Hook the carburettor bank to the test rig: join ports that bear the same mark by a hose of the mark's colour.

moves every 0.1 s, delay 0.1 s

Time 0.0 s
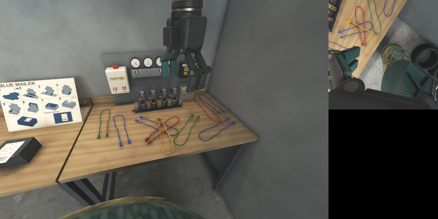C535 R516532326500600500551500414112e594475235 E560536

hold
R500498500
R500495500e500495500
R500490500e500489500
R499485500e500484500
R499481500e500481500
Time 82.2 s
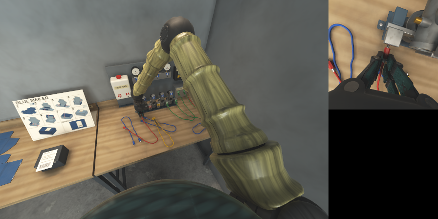C543 R455674416496599513594500533012e516523360 E483544

R496498510
R495498511
R495498511
hold
hold
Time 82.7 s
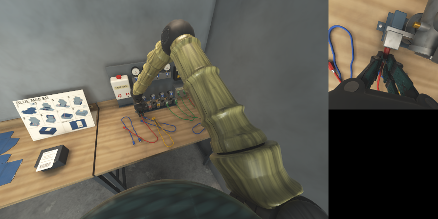C543 R454674417497599512595499533012e516525362 E483544

hold
R498499503
R500499499501500500500
R500499498
hold
hold
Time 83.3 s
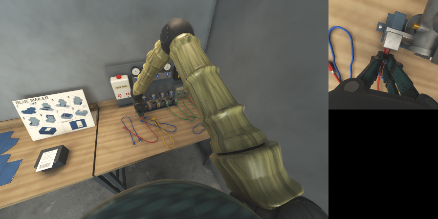C544 R455674417497599513595499533012e516524360 E483544

R499499499500500500513
R499500500
hold
hold
hold
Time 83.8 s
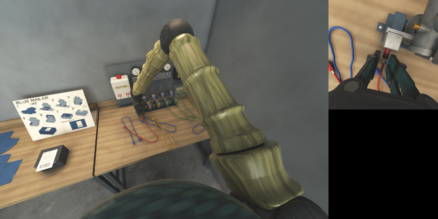C543 R454674417497599513595499533026e515524360 E483544

hold
hold
R500486498501500500528
R501471494
R504457487500499500500e516466488
R506450481499497500500
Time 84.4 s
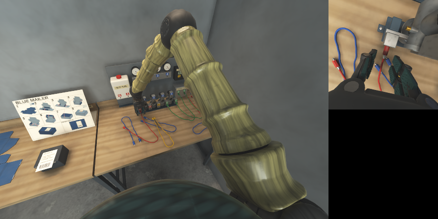C543 R455666415497599514594499533054e516519358 E483544

R505453478499494500500
R500462475499490500500
R488475472499486499500
R476489471498484499500
R462505470498480499500e490509504
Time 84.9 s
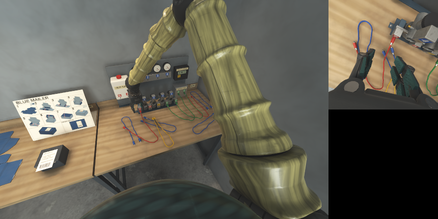C543 R453646402494599512587499549054e525501350 E483544

R454516471498477499500e482520508
R455527473498477499500e476528510
R461533477499479499500e475532511
R472541483499483500500
R481545489499486500500
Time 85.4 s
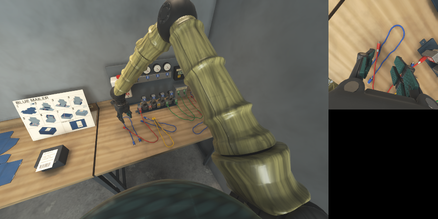C543 R431658388493600507561499579054e514512353 E483544

R490540494500491500500
R496531497
R499516499
hold
hold
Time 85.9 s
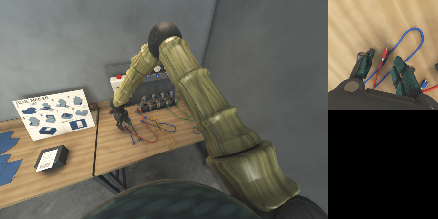C543 R427675385493600505552499585054e506526357 E483544

hold
R504501494486499498476e523522519
R508501488471499495500e541546534
R512501488465499495500e542558534
R512501488467499496500e528559526
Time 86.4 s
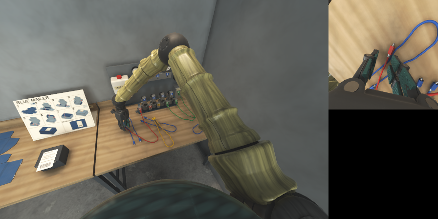C543 R429675382498598479552519583029e514535364 E483544

R506506491479499497500
R501512495
R499513497
R500510500
R501505501
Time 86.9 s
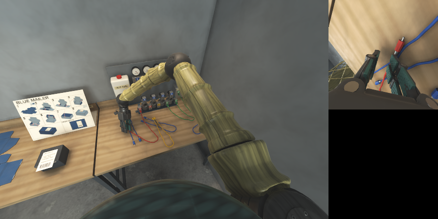C543 R432679379501590456552537577029e520553371 E483544

hold
hold
hold
R500502499
hold
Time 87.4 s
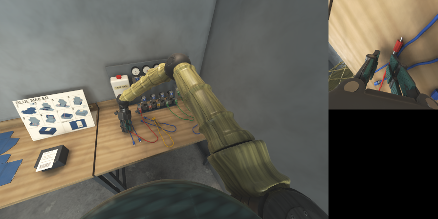C543 R432679379501590456552537577029e520554371 E483544

R499501498
R497501496
R495501492
R492501487
R490501484
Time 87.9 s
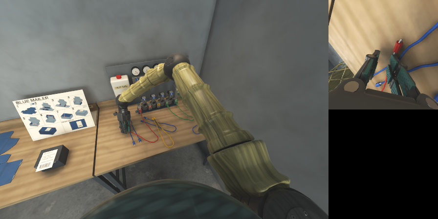C543 R430680377501590456552537577029e519553370 E483544

R490499484
R493491489
R497484496501499501500
R497487504509497503500e501479496
R495494509517495504500
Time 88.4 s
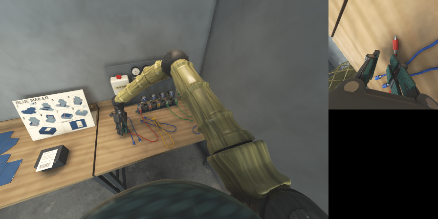C543 R427675372500591458551536578030e516549369 E483544

R494498509521494505500
R494498510522494505500
R494498510522494505500
R495498510521494505500
R497499506513496503500
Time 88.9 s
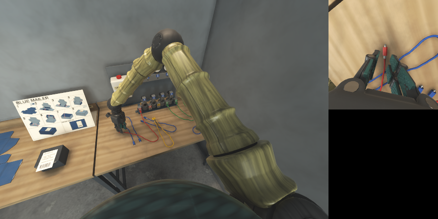C543 R423675378494600496539506592030e508531360 E483544

hold
R500500501
hold
R500499500500500500524
R499499499
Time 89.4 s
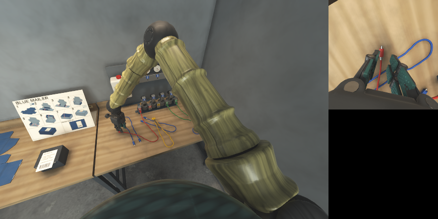C544 R423675379492600503537500593030e502525355 E483544

hold
hold
hold
hold
R502504498500494500471
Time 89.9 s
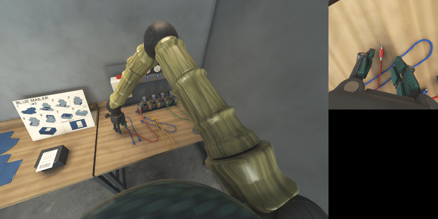C543 R423675379492600503537500593054e502525355 E483544

R503507497500487500500e510510509
R504509496500484500500
R504509496500485501500
R502512497500491500500
R501514499500497500500
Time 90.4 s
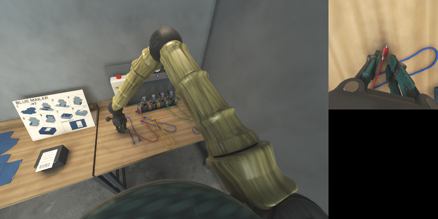C543 R424678377491600501515500599025e506529359 E483544

R500514500
R500510500
hold
hold
R499501500
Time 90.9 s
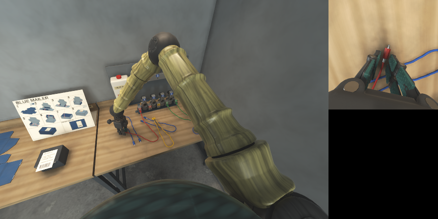C543 R425684377491600501514500599025e505533360 E483544

hold
R500501500500500500475
hold
hold
hold
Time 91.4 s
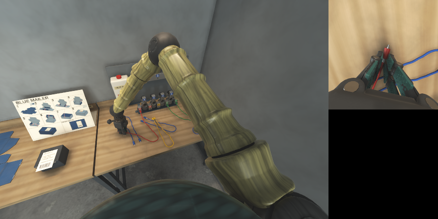C543 R425684377491600501514500599013e505533360 E483544

hold
hold
R499487500
R499471500500502500500
R500454500500510501500e511465490
R502445500500519501500e512456484
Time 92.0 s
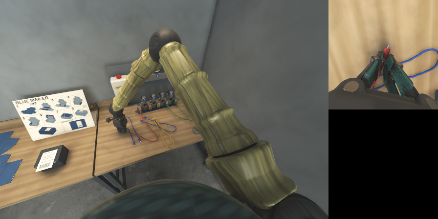C544 R425678377491600501515500599013e506529358 E483544

R503439504501526501500e509450477
R504439507501530502500
R505444511500531502500
R506453517500530501500
R502466529501528501500
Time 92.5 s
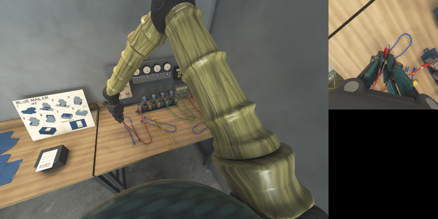C543 R426646380490599508559500581013e511503346 E483544

R495479541502527501500
R490494551502527501500e483513502
R486505556502525501500
R485516556502517501500
R486523549502509500500
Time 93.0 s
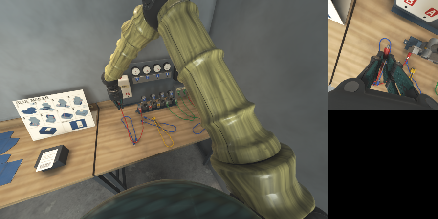C543 R424637403494599514591500541013e505504344 E483544

R490526536
R493523522
R496514510
hold
hold
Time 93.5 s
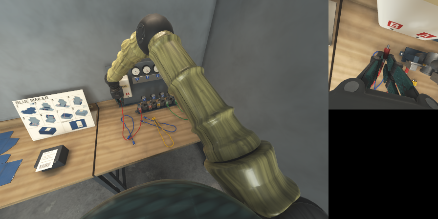C544 R418648420495599515594500533013e498521350 E483544

hold
hold
R497501506
R494500512499500500500
R493500515
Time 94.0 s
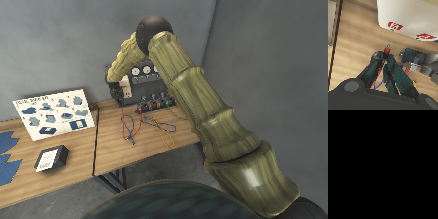C543 R418649421495599516594500533013e497522351 E483544

R495500514
R496500510
R497499508
R497499506e501507504
R498500505
